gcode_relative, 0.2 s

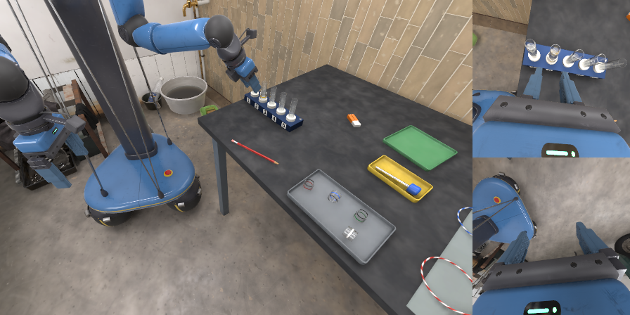R 459 25 85, 1 1 -100, 99 -13 1, 94. L 227 545 107, -21 50 -84, 92 40 0, 36. Base. Camera 884 334 484, -66 16 -73, 23 97 0

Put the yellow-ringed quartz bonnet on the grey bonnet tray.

T2 G91 G1 X-3.2 Y8.0 Z-7.3
